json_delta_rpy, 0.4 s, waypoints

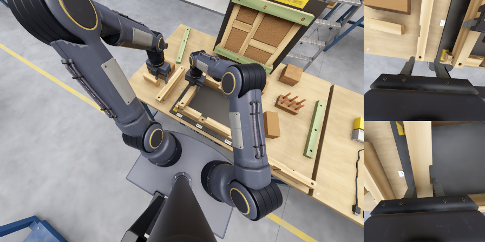R 482 182 87, -3 0 -100, -6 -100 1, 38. L 382 341 192, 1 -1 -100, 0 -100 1, 51. Base. Head 28 69. Camera 23 28 754, 32 17 -93, 46 -89 0

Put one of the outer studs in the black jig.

{"right": {"position": {"x": 2.7, "y": -0.8, "z": -6.0}, "rotation": {"roll": 0.0, "pitch": -0.9, "yaw": -0.1}, "grip": 0.25}, "left": {"position": {"x": -0.2, "y": -0.3, "z": 0.2}, "rotation": {"roll": 0.1, "pitch": 0.0, "yaw": 0.0}}, "base": {"forward": 0.6, "left": -0.1, "turn_left": 0.0}}
